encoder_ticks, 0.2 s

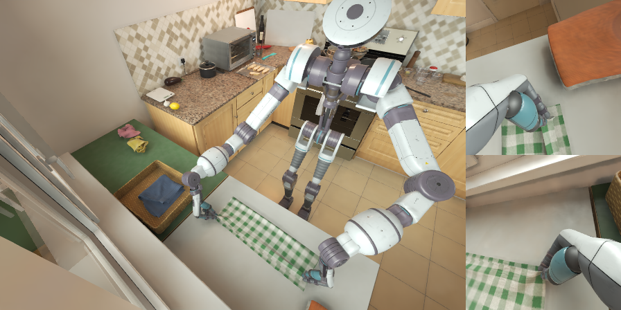R joints 50 18 -9 50 54 -78 15, 796 -235 785, -38 67 -64, 86 0 -50, 0, tips 13 51 152, 26 60 154, 9 56 78. L joints 70 43 -79 73 -112 70 -41, 774 303 789, 24 -55 -80, 20 -78 60, 0, tips 15 -48 153, 28 -56 152, 9 -56 79. Torso joints 548. Base. Camera 1164 235 1859, -54 -45 -71, -61 79 -4
2618,2249,1947,2617,2659,1158,2216,0,13,51,152,26,60,154,9,56,78,2850,2538,1145,2878,773,2847,1584,0,15,-48,153,28,-56,152,9,-56,79,548,0,0,2048

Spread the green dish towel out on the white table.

2624,2245,1945,2603,2656,1165,2211,0,24,80,141,31,34,141,9,56,78,2854,2528,1141,2861,766,2849,1580,0,23,-63,148,29,-47,148,9,-55,79,548,0,0,2048
